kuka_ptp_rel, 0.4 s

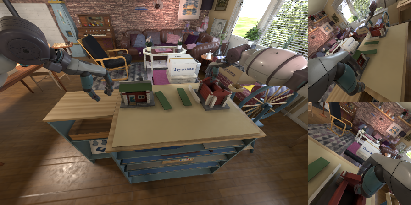R joints 105 60 -76 74 74 -56 17, 892 -513 1005, 1 0 -100, 100 0 1, 31, tips 21 32 153, 30 83 155, 5 84 155. L joints 114 66 -73 127 84 -68 23, 601 175 1132, 0 0 -100, -76 65 0, 31, tips 21 -32 153, 30 -83 155, 6 -83 155. Torso joints 452. Base. Head -6 42. Camera 213 -9 1415, 74 -8 -67, -11 -99 0

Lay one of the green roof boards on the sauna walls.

R: PTP_REL {A1 1.12, A2 -0.04, A3 0.82, A4 0.09, A5 0.22, A6 -1.88, A7 -0.32}
R: GRIP(30.5)
L: GRIP(30.7)
